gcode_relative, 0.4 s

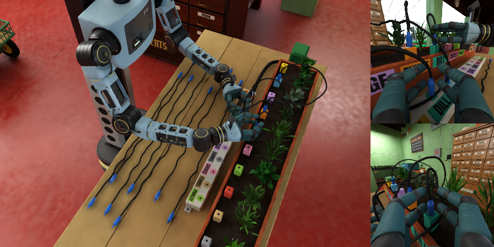R 662 -110 162, 71 71 0, 71 -71 0, 19, tips 18 -18 131, 19 17 131, -19 18 131, -19 -18 131. L 575 -3 77, 71 -71 0, -71 -71 0, 20, tips 19 17 131, 19 -19 131, -19 -18 131, -19 18 131. Base. Camera 753 -911 1202, -26 53 -81, 90 43 0

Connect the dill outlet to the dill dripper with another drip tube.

T1 G91 G1 X0.0 Y0.0 Z0.0 A0.0 B0.0 C0.0 S4.9
T1 M100 (thumb) 0.0 4.9 -0.6
T1 M100 (index) 0.0 -5.8 -0.6
T1 M100 (middle) 0.0 -6.4 -1.4
T1 M100 (ring) 0.0 -2.7 -0.7
T2 G91 G1 X0.1 Y0.1 Z-1.7 A0.0 B0.0 C0.0 S4.6
T2 M100 (thumb) 0.0 -5.0 0.0
T2 M100 (index) 0.0 4.6 -0.3
T2 M100 (middle) 0.0 2.4 0.1
T2 M100 (ring) 0.0 -4.6 0.0
